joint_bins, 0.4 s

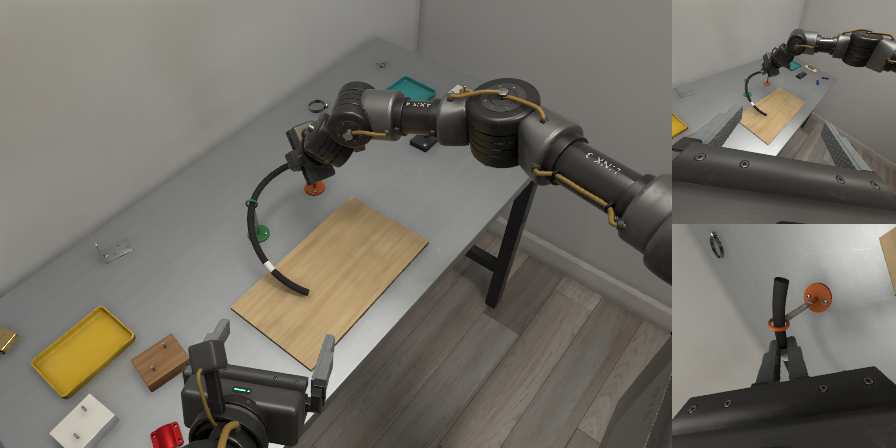R joints 84 27 -97 49 -45 -24 39, 816 -381 894, 64 -21 -74, -67 32 -67, 11. L joints 71 37 -43 135 -65 -16 -69, 476 45 1135, 40 -83 -39, -90 -43 -1, 110. Torso joints 708. Camera 220 241 1688, 41 -51 -76, -81 -59 -4

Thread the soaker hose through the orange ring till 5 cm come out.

129 133 125 135 127 126 145 1 128 128 128 128 128 128 128 255 128
